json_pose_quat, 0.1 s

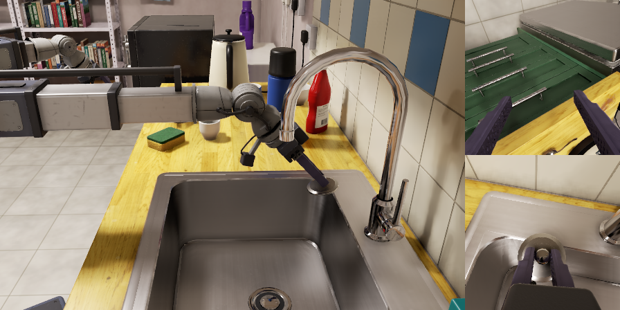R 750 -550 970, 61 -29 -74, -43 -90 0, 20. L 579 322 952, 55 16 -82, 50 72 48, 80. Camera 158 -1110 1405, 49 75 -43, 84 -55 0
{"right": {"position": [0.750, -0.550, 0.970], "rotation": [0.078, 0.910, -0.205, 0.352], "gripper": 0.020}, "left": {"position": [0.579, 0.322, 0.952], "rotation": [0.244, 0.326, 0.896, 0.177], "gripper": 0.080}}

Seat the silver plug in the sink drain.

{"right": {"position": [0.692, -0.566, 0.961], "rotation": [0.072, 0.921, -0.207, 0.323], "gripper": 0.000}, "left": {"rotation": [0.243, 0.326, 0.896, 0.177]}}
